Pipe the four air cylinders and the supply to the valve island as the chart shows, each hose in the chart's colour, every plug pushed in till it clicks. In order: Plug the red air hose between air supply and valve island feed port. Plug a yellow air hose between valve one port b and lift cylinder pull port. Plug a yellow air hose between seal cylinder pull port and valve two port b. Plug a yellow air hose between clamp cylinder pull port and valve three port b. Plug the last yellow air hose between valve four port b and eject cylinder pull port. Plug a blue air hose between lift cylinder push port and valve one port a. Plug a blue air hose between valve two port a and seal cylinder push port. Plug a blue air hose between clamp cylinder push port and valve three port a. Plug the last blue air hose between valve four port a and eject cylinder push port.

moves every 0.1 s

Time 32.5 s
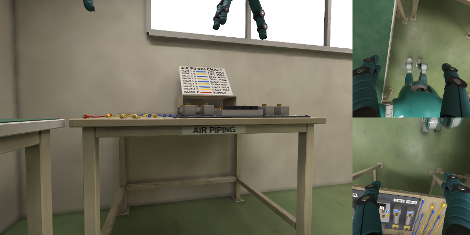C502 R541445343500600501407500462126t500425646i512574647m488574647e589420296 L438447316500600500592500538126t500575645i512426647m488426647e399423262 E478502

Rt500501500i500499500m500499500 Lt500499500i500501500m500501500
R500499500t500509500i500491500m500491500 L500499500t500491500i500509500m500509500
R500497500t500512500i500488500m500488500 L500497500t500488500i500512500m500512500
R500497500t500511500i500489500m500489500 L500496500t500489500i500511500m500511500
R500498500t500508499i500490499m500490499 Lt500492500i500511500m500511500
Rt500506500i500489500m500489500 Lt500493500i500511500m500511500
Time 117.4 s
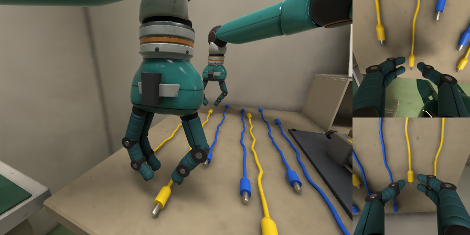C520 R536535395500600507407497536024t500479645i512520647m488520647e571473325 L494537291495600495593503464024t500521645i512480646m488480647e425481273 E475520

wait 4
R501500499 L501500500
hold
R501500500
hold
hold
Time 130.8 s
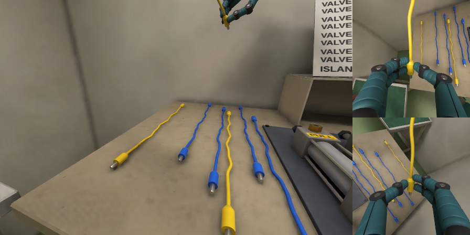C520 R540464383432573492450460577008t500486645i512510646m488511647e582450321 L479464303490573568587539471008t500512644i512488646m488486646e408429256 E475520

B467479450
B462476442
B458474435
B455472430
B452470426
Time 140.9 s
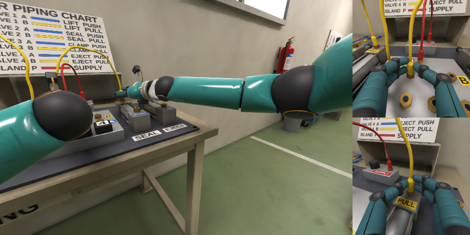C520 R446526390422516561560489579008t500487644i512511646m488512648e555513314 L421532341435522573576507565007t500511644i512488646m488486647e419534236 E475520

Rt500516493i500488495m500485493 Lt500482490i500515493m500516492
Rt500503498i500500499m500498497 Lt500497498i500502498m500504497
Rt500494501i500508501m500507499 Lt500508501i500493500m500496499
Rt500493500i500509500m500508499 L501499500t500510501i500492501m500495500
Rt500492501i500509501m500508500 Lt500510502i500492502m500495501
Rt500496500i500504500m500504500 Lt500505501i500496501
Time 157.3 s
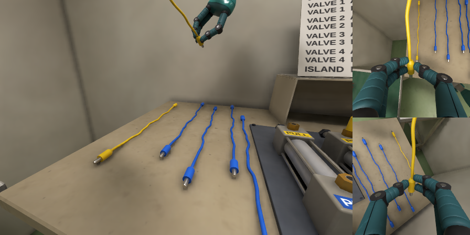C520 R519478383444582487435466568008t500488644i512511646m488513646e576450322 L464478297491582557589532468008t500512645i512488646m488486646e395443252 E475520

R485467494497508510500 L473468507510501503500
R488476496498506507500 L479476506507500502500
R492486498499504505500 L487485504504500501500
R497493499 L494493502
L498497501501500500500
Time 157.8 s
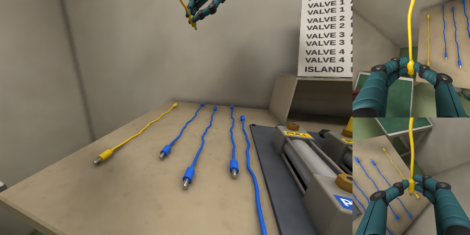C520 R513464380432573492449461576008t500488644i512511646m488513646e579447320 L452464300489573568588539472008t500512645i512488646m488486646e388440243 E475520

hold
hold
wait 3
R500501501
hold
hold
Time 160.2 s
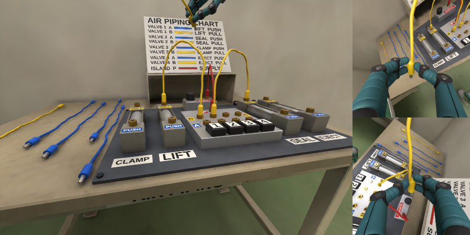C520 R513464381431572492449460576008t500488644i512511646m488513646e582447316 L453464300489573568588539472008t500512645i512488646m488486646e390440245 E475520

B463504437
B468504444
B473503453
B478502463
B485501474
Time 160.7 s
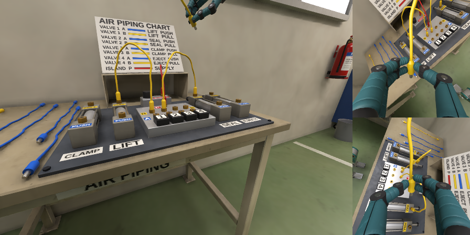C520 R513464381431572492449460576008t500488644i512511646m488513646e580447319 L453464300489572568588540473008t500512645i512488646m488486646e389440244 E475520

B492501486
hold
hold
hold
hold
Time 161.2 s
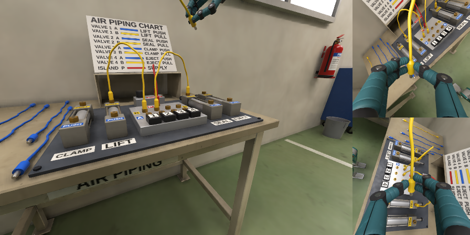C520 R513464381432572491449461576008t500488644i512511646m488513646e579447320 L453464300489572568588539473008t500512645i512488646m488486646e388440243 E475520

hold
hold
hold
R498500499500502501500 L496500503501500500500
R496500498500504503500 L492500506502499499500
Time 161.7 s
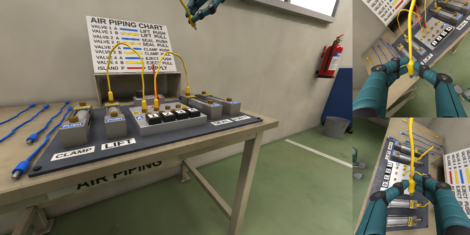C520 R512464381432572492449460576008t500488644i512511646m488513646e579447320 L452464300489572568588540473008t500512645i512488646m488486646e388441243 E475520

R492500497499508505500 L487500511504499499500
R488501495499511506500 L482500515506498499500
R486501494499513508500 L477501518508498498500
R485500494498514509500t500521489i500484492m500482492 L475500520508498497500
R484500493498514509500 L474500520508498497500
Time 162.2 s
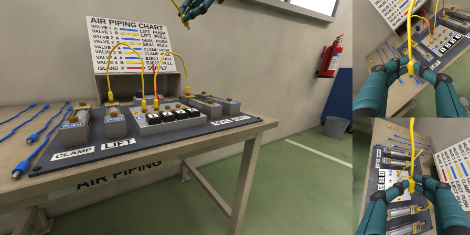C520 R507465379424564504468457585008t500488644i512511646m488513646e590450316 L443464308489565575589539479008t500512645i512488646m488486646e381447237 E475520

R484501493499514509500t500520490i500485493m500483493 L474500521508498498500
R484502494499514510500 L475501521508497498500e489511486
R484501494498514510500 L475501521509497498500e491510487
R484501493498515509500 L474501520509497498500
R484501493499515509500 L474501520508498498500
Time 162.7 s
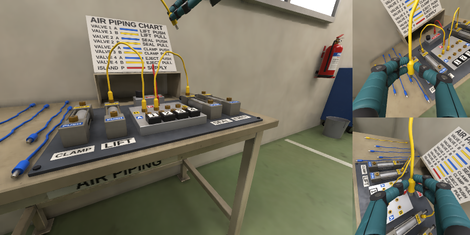C520 R497465376418550526503457590008t500488644i512512646m488513646e599450311 L428464321488553584592537490008t500512645i512488646m488486646e376453230 E475520

R483500493499514509500e505491494 L475499520508498498500
R483501494499514509500 L475501520508498498500
R485500494499513509500 L477502519508498498500
R486504494498512508500 L479504518507498498500t500479489i500517492m500517492
R490507496498512507500 L483506519507498497500t500480490i500516493m500516493
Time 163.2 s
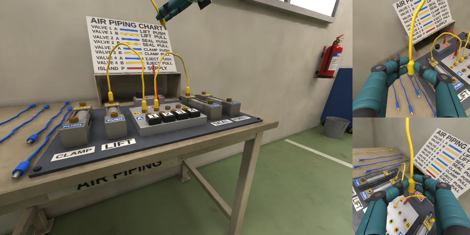C520 R489465374419539545529461587008t500488644i512512646m488513646e600446309 L416465330487542590594535498008t500512645i512488646m488486646e373460226 E475520

R494515496497511507500 L488513520506498496500
R499523498497511508500 L493521522505498495500t500479490m500517493
R506534500496512508500 L498531525505498494500t500480490m500516493e505525513
R511543501495513508500 L503540528506497493500e508531517
R514547502495513509500 L506544529506497493500t500479490m500517493
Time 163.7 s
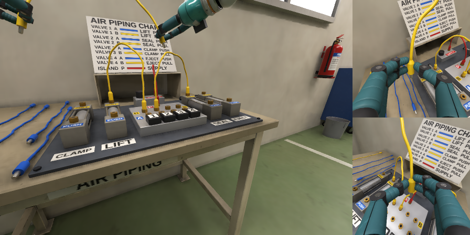C520 R489480373427531561554472579008t500488644i512512646m488513646e601455311 L412478344486533593597524506008t500512645i512488646m488486646e375472231 E475520

R514548502496513509500 L507545529505498493500t500478488i500517492m500518492
R514549502496512509500e505545500 L506545529505498492500t500477488i500518492m500519492e516540517
R512547502496511509500e504552497 L506544528506498492500t500478488i500517492m500518492e518539515
R510545505497510508500e501558495 L505542527506498494500t500475487i500519491m500520491e523546512
R505540508500508507500e497560492 L503537525506499496500t500473484i500522489m500523489e526549509
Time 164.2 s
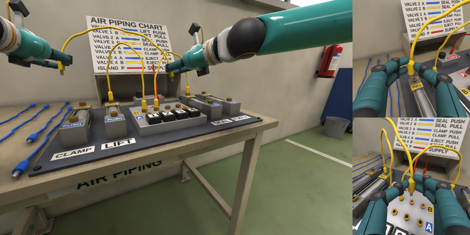C520 R496505375436525573573488567008t500488644i512511646m488513646e604480310 L416501360487526596599511511008t500512645i512488646m488486646e385494240 E475520

R498535510502505506500i500484493e491563490 L501535522507499498500e528548506
R493529512504503506500t500522489i500483493m500481492e486561488 L499530520508499499500t500473484e527541503
R491525513505501505500t500520490i500484493m500483493e483554486 L498525517507500500500e527535502
R491522511505501504500t500523488i500482492m500480491e483546486 L498522514506500501500e526530502
R494515508504501503500t500520490i500484493m500483493e486534488 L499516510505500501500e521522501
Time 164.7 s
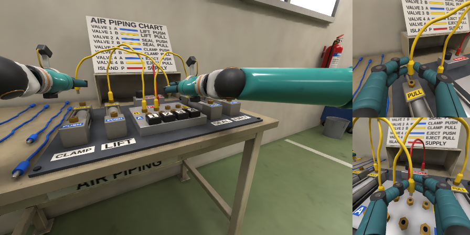C520 R493521381438514577577491563008t500488644i512512646m488513647e597510303 L416517370487515598599507512008t500512644i512488646m488486646e399515242 E475520

R496510505502500502500e490522492 L500510506t500479489i500517492m500518492e515514501
R498504502501500501500 L499504503t500481490i500515493m500516493e508507501
L500502500501499500500e503503500
hold
hold
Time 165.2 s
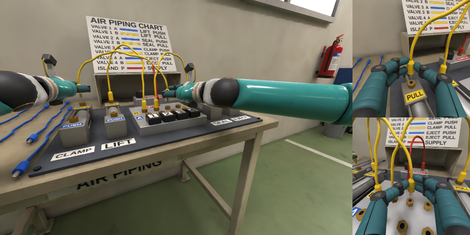C520 R492524382438512578577491563008t500488644i512512646m488514647e594516301 L416519372486511598599508513008t500512644i512488646m488486646e403518243 E475520

hold
hold
hold
hold
R499499500
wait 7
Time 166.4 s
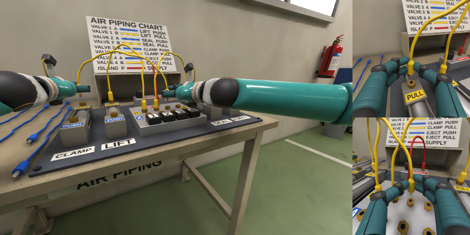C520 R492523382438512578577491563008t500488644i512512646m488514647e594516301 L416519372486511598599508513008t500512644i512488646m488486646e403518242 E475520

R500506499 L500505500
R500511499 L500509501499500499500
R501512499e496515490 L501511501
R501509500 L501509500
R500509500 L501509500
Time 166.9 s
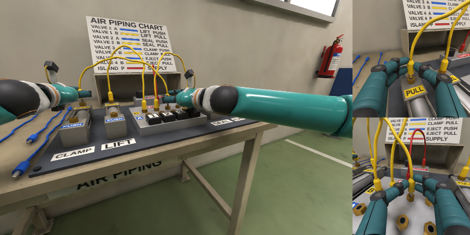C520 R492528382438512578577491563008t500488644i512512646m488514647e593520298 L416524372486512598599507513008t500512644i512488646m488486646e404520242 E475520

R500507500e496511493 L500507500e506508498
R500504500e497509494 L500504500
Rt500521489i500483492m500482492e499504497 Li500516493
Rt500524487i500481491m500480490 Lt500478489i500518492m500519492
R501502501500500500500t500526485i500479489m500478489 Lt500475486i500520490m500521490
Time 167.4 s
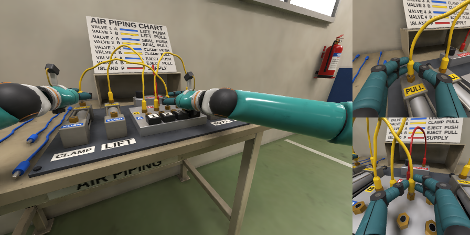C520 R491529381438512578577491563008t500488644i512512646m488513646e591523296 L416525372486512598599507513008t500512644i512488646m488486646e406522242 E475520

Rt500527484i500478489m500477489 Lt500473484i500522489m500523489
hold
Rm500477489 L500502500
R500504500498500498500 L500505500499500500500
R500508500496500496500 L500508500498500499500
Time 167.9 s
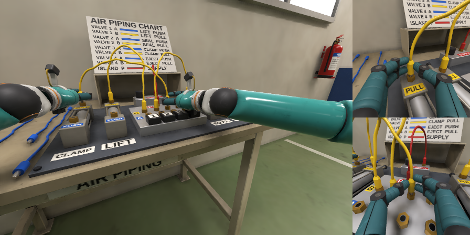C520 R491530381438513577577491563007t500488644i512512646m488513646e592523297 L416526372486513598599507513008t500512644i512488646m488486646e406522242 E475520

R500511500494500495500 L500512500497500499500
R500513500493500495500e501491507 L499514500496500500500
R501517500e499499502 L499517500
R501519501 L499519501
R500518501 L499517501
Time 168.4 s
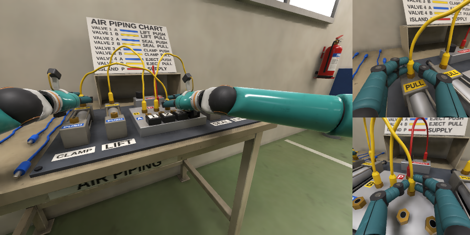C520 R491532382438519576576491564007t500488644i512512646m488514647e592520300 L416528372486514598599507513008t500511644i512487646m488486646e406522243 E475520

R500515501497501498500
hold
hold
R500511501 L499511501
R500506501 L499506501
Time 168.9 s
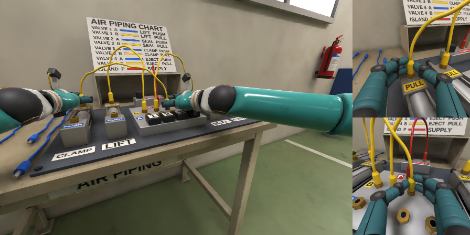C520 R491532382439520577577490563007t500488644i512512646m488514647e592520300 L416528372486514598599507513008t500511644i512487646m488486646e407522243 E475520

R500502501 L500502501
R500498500 L500498501498500499500
L500497501
R500498500
Rt500522489i500482492m500480491 Lt500476487i500520491m500521491
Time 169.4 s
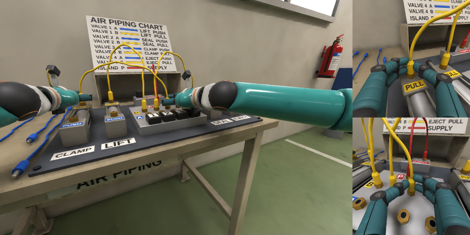C520 R492531381439522576577491563007t500488644i512511646m488514647e593518300 L416527372486517598599507513008t500511644i512488646m488486646e405521242 E475520

Rt500520490i500484493m500482492 Lt500473485i500522490m500523489
Rt500521489i500483492m500481491 L500498500t500474485
R500499500t500515493i500489495m500487494 Lt500481490i500515493m500517492
Rt500502499i500500499m500498498 Lt500497498i500503498m500504498
Rt500492501i500507501m500505500 Lt500508501i500494500m500495500
Rt500491501i500508501m500506500 Lt500510502i500492501m500494500
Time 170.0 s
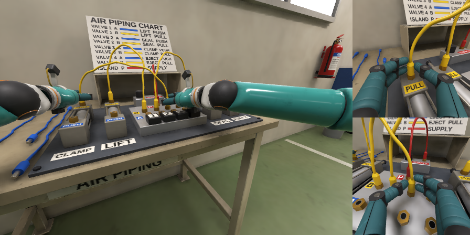C520 R492531381439522576577491564011t500486645i512513646m488515646e593518300 L416526372486516598599507513011t500514644i512487645m488485646e405521242 E475520

Rt500491501i500508501m500506500 Lt500510501i500492501m500494500
Rt500496500i500504500m500503500 Lt500505501i500496501m500497500
Rt500499500 Lt500501500m500499500
Rt500501500 Lt500499500
L500502500
L500502500m500501500
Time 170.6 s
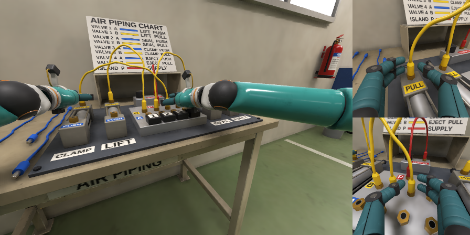C520 R492531381439522576577491564024t500479645i512520646m488520646e593518300 L416526372486516598599507513025t500522646i512480647m488479646e405521242 E475520

L500502500
R501501498 L500501498
R505499494 L501499493
R509495489 L501496486e490501489
R513490485 L502491479e486501485
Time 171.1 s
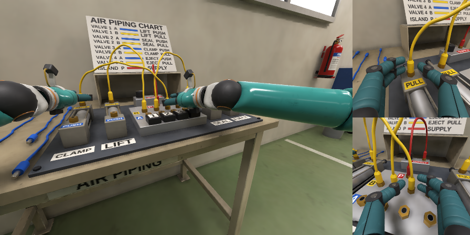C520 R493530379439522576577491563024t500479645i512520646m488520646e595518299 L416526369486516598599507513024t500522646i512480647m488480646e403522240 E475520

R516486481e520496488 L503485475e484501483
R518477479e523492488 L503478472e482497482
R518469478500499499500e525481494 L503469470500500501500e479491483
R509464483502496497500e521467505 L500465470498501503500
R498464489503492495500 L498465471496501505500
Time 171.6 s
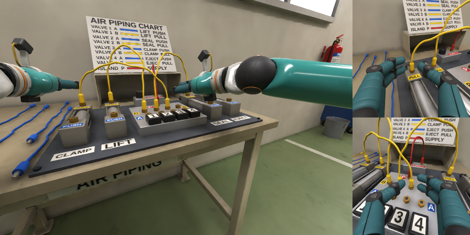C520 R501519369439523576576490564024t500479645i512520646m488520646e607509296 L417515355486517598599508513024t500522646i512480647m488480646e392518231 E475520

R486462497504488492500 L495463472494502507500
R479462501505486490500 L493463472492502509500
R477461503506485489500 L492462471492502510500e471457491
R477462502505484489500 L493463471491503510500
R477461502505485489500 L493463472491503510500
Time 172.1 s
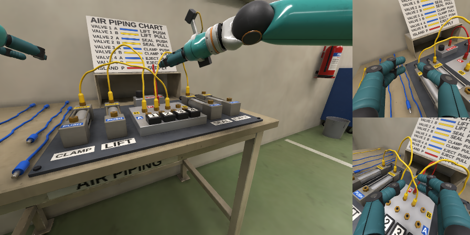C520 R491496368425529560553471580024t500479645i512520646m488520646e605481308 L414493338486528595596526506024t500522646i512480647m488480646e378498225 E475520

R477460503505485490500 L492463472492502510500
R477461503505485490500 L492464472492502509500
R477460503506485489500 L493463472491502509500e487456486
R477460503506485489500 L493463472491502510500
R477461502505485490500 L493465473492502510500
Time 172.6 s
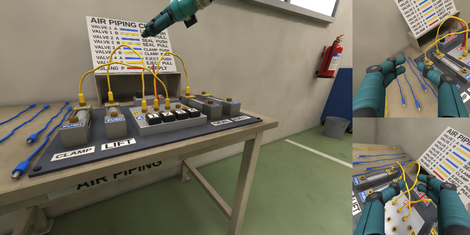C520 R479475369418539542523455586024t500479645i512520646m488520646e595460316 L409474322484540590590544497024t500521646i512480647m488480646e370476218 E475520

R480469501504488492500 L494473478493502507500
R485477500503491494500 L496480484495502505500
R493488500502495497500 L498489492
R498496500
hold
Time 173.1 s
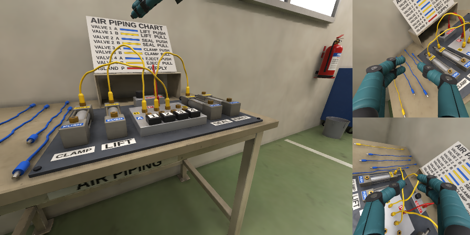C520 R472465369417545533506449586024t500479645i512520646m488520646e586458319 L407465315483545588586551491024t500521646i512480647m488480646e369467214 E475520

hold
hold
hold
L499500501
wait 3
B502500503
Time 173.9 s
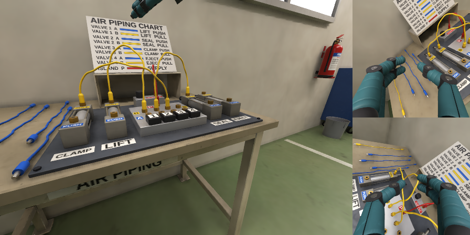C520 R472465369417545533507449586024t500479645i512520646m488520646e586458319 L407465315483545588586550491024t500521646i512480647m488480646e369467214 E475520

B506502510
B511504520
R498501501500500499500 B517506531
B523508541
B529510550
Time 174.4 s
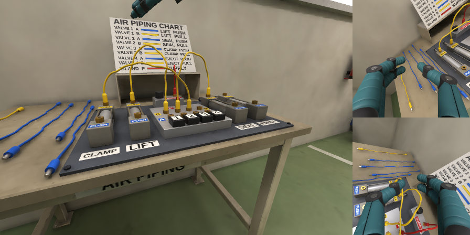C520 R472464369417545533506449586024t500479645i512520646m488520646e586457320 L407465315483545588586551491024t500521646i512480647m488480646e369467214 E475520

B534511558
B537513566
B539515571
B542516575
B544516579
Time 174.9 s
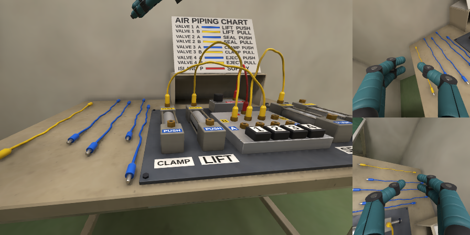C520 R472464369417545533506449586024t500479645i512520646m488520646e591457315 L407465315483545588586551491024t500521646i512480647m488480646e371467217 E475520

B545517581
B544517580
B544516578
B542516575
B540515571
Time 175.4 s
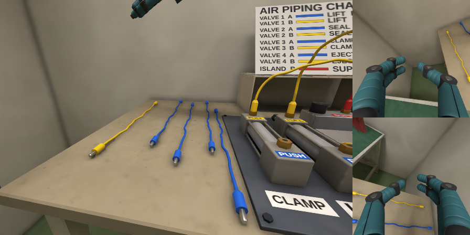C520 R472465369417545533506449586024t500479645i512520646m488520646e586457319 L407465315483545588586550491024t500521646i512480647m488480646e369467214 E475520

B536513566
B532511558
B528510550
B523508541
B518506531
